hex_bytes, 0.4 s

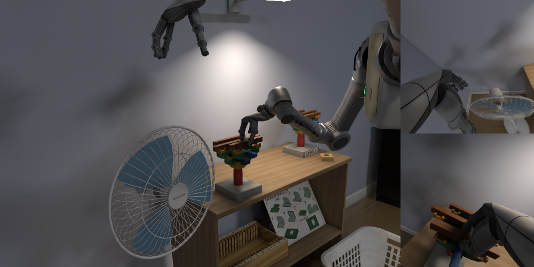R 176 375 1255, -23 97 -2, -54 -11 83, 13, tips 16 35 134, 26 63 136, 7 64 135, -11 47 60. L -43 0 825, 0 100 0, 94 0 -35, 104, tips 9 10 133, 25 -112 135, 6 -113 135, -11 -113 131. Base. Camera 629, -1 26 97, 100 5 0

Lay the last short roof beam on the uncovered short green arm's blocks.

7EE7FA8528178027F5FEB800800800800800800800800800800800800800800800800800800000800800800800800800800800800800800800800800800
